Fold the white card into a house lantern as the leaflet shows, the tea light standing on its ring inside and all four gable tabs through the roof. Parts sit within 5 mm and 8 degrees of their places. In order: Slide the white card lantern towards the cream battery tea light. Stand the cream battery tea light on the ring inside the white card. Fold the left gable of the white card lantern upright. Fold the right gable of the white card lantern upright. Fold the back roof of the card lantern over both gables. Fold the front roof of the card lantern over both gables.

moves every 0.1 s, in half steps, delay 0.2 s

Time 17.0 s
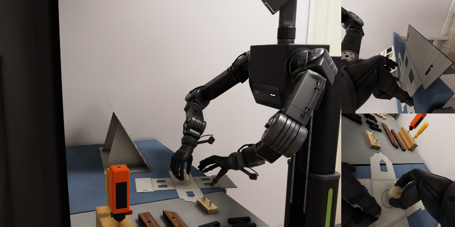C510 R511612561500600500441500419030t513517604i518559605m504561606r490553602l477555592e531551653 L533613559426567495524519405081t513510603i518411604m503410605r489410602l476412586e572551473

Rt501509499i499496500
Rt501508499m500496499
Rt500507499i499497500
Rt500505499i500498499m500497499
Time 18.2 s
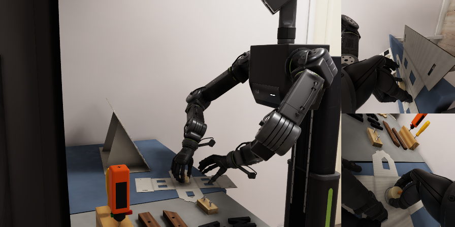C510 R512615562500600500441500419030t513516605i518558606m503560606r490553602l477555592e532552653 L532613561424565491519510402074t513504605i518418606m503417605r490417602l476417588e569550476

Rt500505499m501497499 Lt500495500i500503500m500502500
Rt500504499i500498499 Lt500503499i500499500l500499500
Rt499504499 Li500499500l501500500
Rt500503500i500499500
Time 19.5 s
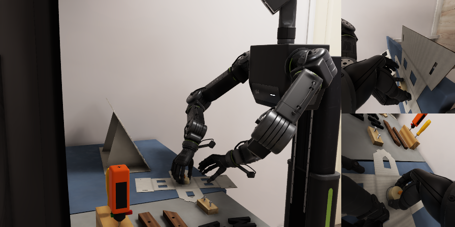C510 R512616562500600500441500419039t513512605i518563605m504564606r490557602l477560592e533553653 L532613562424564490517505402070t513502604i518419605m503419605r490419602l477421590e567549477

R502496500
R502478500
R502456500
R502440501e482470509
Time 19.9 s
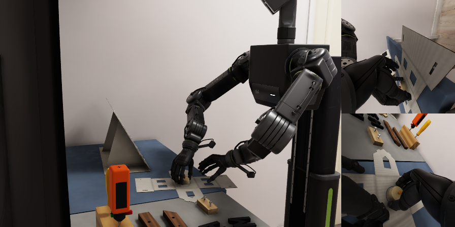C510 R512616562500600500441500419045t513510604i518568605m504568606r490568602l477570592e533553653 L532613562424564490517505402070t513502604i518419605m503419605r490419602l477421590e567549477

R502436501
R500452502
R502472500
hold
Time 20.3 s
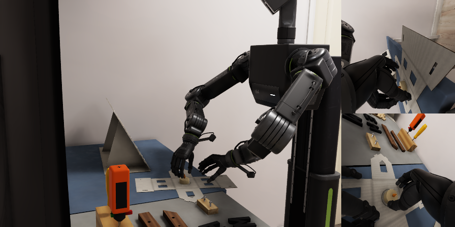C510 R512608562500600500441500419045t513510604i518568605m504568606r490568602l477570592e531549655 L532613562424564490517505402070t513502604i518419605m503419605r490419602l477421590e567549477

R502496500
hold
hold
Ri500502500
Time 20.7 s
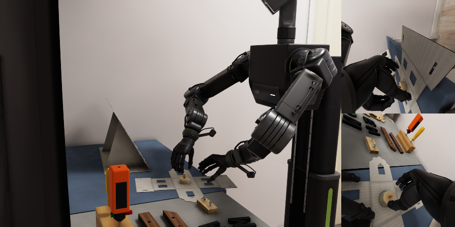C510 R512605562500600500441500419045t513510604i518568605m504568606r490568602l477570592e530548655 L532613562424564490517505402070t513502604i518419605m503419605r490419602l477421590e567549477

Rt500495501i499507501m500491496r500495498l501499500
Rt500488501i497514501m500477484r500480490l502486498
Rt500482499i496518499m501471468r502467470l505469487
Rt500484498i496514498m502478465r502472459l505464467
Rm501490473l503478463
Rl501493473
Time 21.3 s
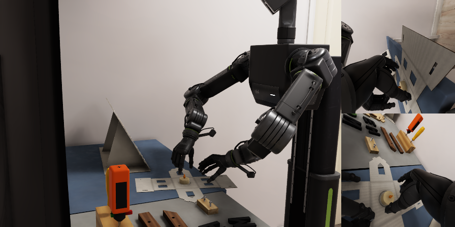C510 R512605562500600500441500419052t513500605i515582606m504546590r490548592l479555590e530548655 L532613562424564490517505402070t513502604i518419605m503419605r490419602l477421590e567549477

Rm500500494l500500490
Rm500500498r500500496l501500496
R502498491504492499500t500505501i500494500l500500497 L498502500t500495500i500504500m500505500r500505500l500502501
R502498473510480498500t500509500i500489494 L487504499e489494505
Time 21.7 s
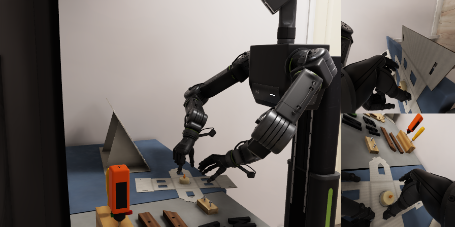C510 R512605562500600500441500419059t513490603i513587604m505537563r491533559l482532553e530548655 L532613562424564490517505402070t513502604i518419605m503419605r490419602l477421590e567549477

R502498456514470497500t500512495i500488492 L479508497i500504500m500505500r500505500
R501500446516464496500t500513489i500489487 L472510495500498500500t500496500i500501500m500501500
R500498440517460494500t500511487i500497494 L476512496t500491500i500504500m500502500
R502498440517460494500t500504493i500496494 L485512498t499500500i500502500m500501500
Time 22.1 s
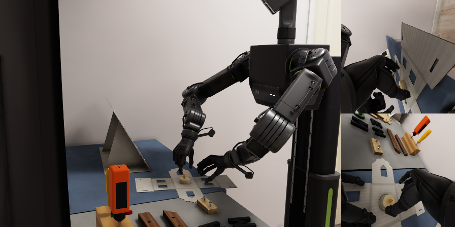C510 R512605558501600505450505413042t513501602i513574599m505536562r491533556l482533550e527547651 L530614562424564490517505402061t513497604i518423605m504424605r490424602l477423591e566549478

R501500438517460494500t500502497i500500499 L496514499t500502500i500501500
R503504435517460496500t499502500i500496498m500500499r500501499l501500499 L500514500
R502510425517460496500t500501499i500499499m501500500l501500500 L502514501t500502500
R506522414515460494500t500502500i500498500 L502514501
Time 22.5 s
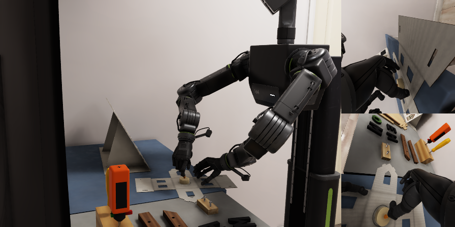C510 R512605549503599514468514406032t513508593i513570592m505536562r491533556l482533550e521543639 L527616561424564490518505402057t513494604i518426605m504425605r490424602l477423591e565549479

R510540407513466495500t500500499i500501500m500500501 L502512500
R514558404510476498500t500500499r500500501
R513558421506486499500e530520394 Lt502500500
R508540451e521512433 Lt503501500
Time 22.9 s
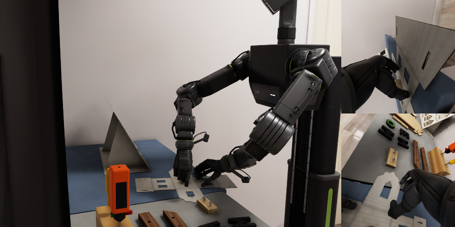C510 R512610535502597525492525403030t513510592i513568592m506536562r492534555l482533550e519542620 L527618562424564490518506402059t510496604i516425605m504425605r490424602l477423591e566551479

R505518478 Lt504501500
Lt505501501i503500500
Li503501500
Lt506501501
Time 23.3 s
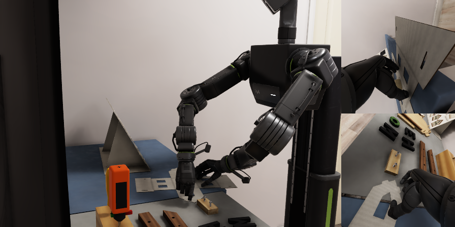C510 R513616526501596527497527404031t513509591i513569592m505536563r492534556l482533550e522545607 L527618561424564490518506402058t510496604i516424605m504425605r490424602l477423591e566551479

R500502502 Lt507501500i504500500
R499512502 L500508500
R499522506 L500510500t507501500
R500520508 Lt508501500i504501501
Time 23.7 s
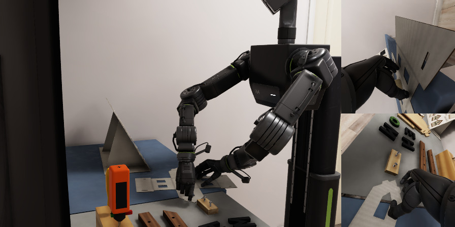C510 R513616526501596526496526404031t513509591i513569592m505536563r492534556l482533550e522545607 L527618561424564490518506402059t510496605i516425605m504425605r490424602l477423591e566551479

R501512512 Li505500501
R499504515 Lt509501500
R500500516
R499490515 Lt510501500
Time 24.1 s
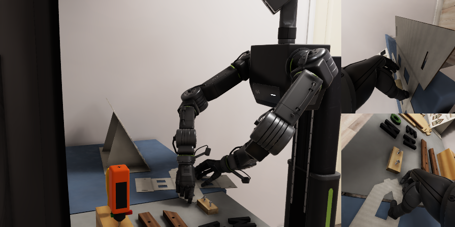C510 R513619527501597526496526404031t513509591i513569591m505536563r492534556l482533550e523546607 L527618562424564490518506402059t510497604i516425605m504425605r490424602l477423591e566551479

R501480512 Li506500500
R500466510
R499454513i500497500 Lt511501501
R498446517
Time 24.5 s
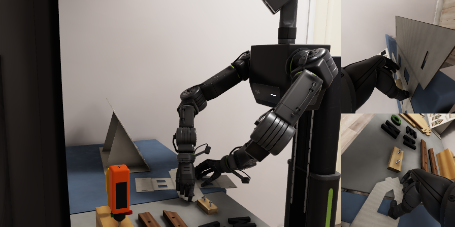C510 R513617529501597526496526404032t513509591i513572592m505536563r492534556l482533550e522546609 L527617562423564490518507402059t511496604i517425605m504425605r490424602l477423591e566551479

R497442523i500495499 L502512500t511501501
R495438532i500494499
R496434542i500493499 Lt512501500
R492434553i501493499 Lt508502500i503501501
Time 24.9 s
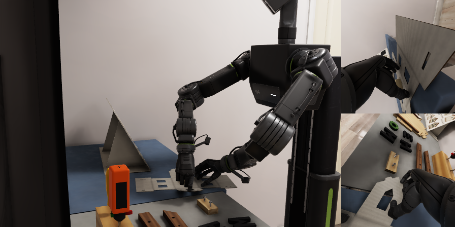C510 R513609531501597526496526403032t513509591i512572592m505536563r492534556l482533550e520542613 L527617562423564490518506402059t511496605i517425605m504425605r490424602l477423591e566551479

R492440560e479462559 Lt504497500i501504501m500502500
R493458547i501493500 Lt503491500i500506501m500503500
Lt503489500i501507500m500503500
R499494515i500496501 Lt504490500
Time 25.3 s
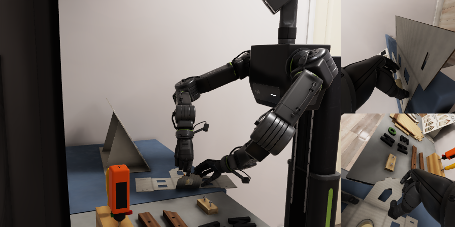C510 R512598538500597525496525403031t513509591i513569590m505536563r492534556l482533550e517537621 L527618562423564490518506402058t510496605i516425605m504426605r490424602l477423591e566551479

Lt504494500i502505500
Ri500499501 Lt504499500i502503500m500499500
Lt504501500
R502498518500506500500i499500502 Lt504503500i503502500m500498500
R506490542498518500500i499501502
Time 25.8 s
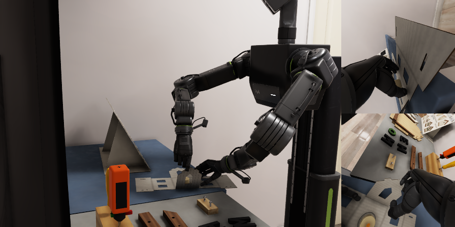C510 R512596540501597526496526403029t513509591i513566590m505536563r492534556l482533550e516535624 L527618562424564490518507402051t509490604i515425605m504428605r490424602l477423591e566551479

R507486564496528501500 Lt504504501i503501501
R509492580494534499500i499501501 Lm500499500
R508500593492536500500 Lt504505501
R503504598488538503500i500501500
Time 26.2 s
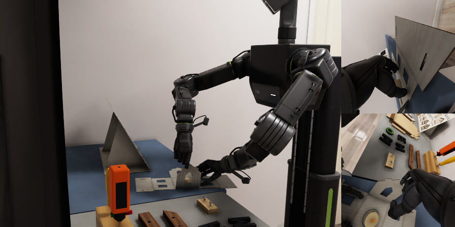C510 R512595543502597525491525404030t513509591i513568591m505536563r492534556l482533550e516534630 L527618562424564490518507402052t509490604i515425605m504426605r490424602l477423591e566551479

R500512599486538503500 Lt504504500
R498526599485538506500
R497542597485538506500
R498560593487538505500
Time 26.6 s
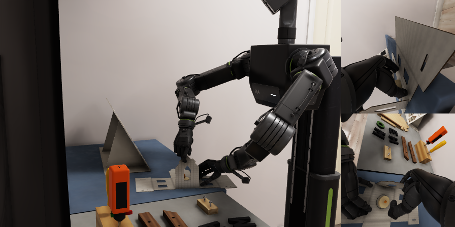C510 R513595559505598517469518407031t513509591i513569592m505536563r492534556l482533550e520536648 L527618562424564491518507402053t508492605i515426605m503426605r490424602l477423591e566551479

R478554571491534504500 Lt504503500
R439530538495526503500e513498521
R408508502498524500500
R396502478500530500500
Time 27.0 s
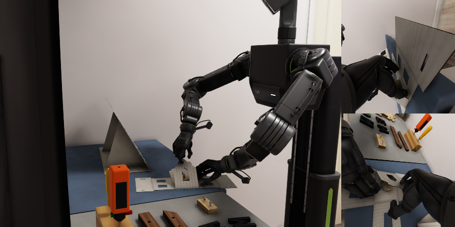C510 R512603574505600508449510414031t513509591i513569592m505536563r492534556l482533550e529539663 L527618562424564491518507402054t509493605i515426605m503426605r490424602l477423591e566551479

R401508465500538500500
R408512461500544500500
R414516459500546500500
R418516458502546500500
